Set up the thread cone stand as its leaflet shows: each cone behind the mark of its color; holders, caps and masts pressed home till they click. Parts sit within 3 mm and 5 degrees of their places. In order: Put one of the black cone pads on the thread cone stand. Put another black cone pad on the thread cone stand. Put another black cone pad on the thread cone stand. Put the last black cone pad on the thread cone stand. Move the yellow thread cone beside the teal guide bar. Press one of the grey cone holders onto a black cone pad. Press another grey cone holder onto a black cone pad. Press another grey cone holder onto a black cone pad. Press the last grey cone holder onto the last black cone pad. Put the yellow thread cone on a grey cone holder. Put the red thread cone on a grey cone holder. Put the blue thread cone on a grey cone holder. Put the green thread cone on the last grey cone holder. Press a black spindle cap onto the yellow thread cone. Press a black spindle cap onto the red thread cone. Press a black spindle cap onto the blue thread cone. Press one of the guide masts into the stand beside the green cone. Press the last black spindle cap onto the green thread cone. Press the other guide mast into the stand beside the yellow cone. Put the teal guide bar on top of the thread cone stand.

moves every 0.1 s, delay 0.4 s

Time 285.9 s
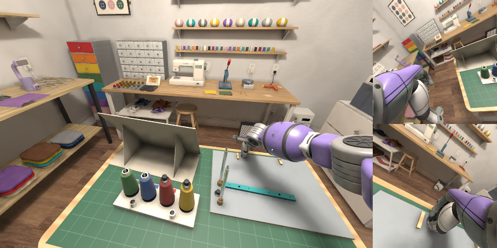C533 R571632389500600500534500594010t515533624i523557625m506558625r490540561e583553299 L380530286500600500519500402040t515491616i515416616m507457574r490460566e374529206

R479446499e502476500
R477447497r500501499e499477501
R474448495m500497499e497477502
R471450493e494477503
R468456490e492480503
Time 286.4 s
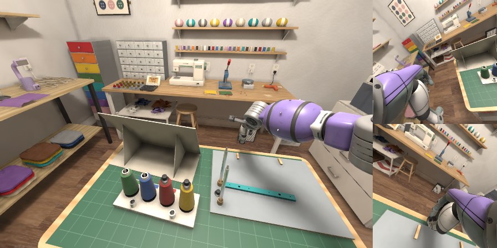C533 R563605390500600501534499594009t515533624i523557625m506558625r490542557e587539299 L380530286500600500519500402040t515491616i515416616m507457574r490460566e374529206

R464456487e490481504
R461461483e488480504
R459466481
R457472478
R453479474
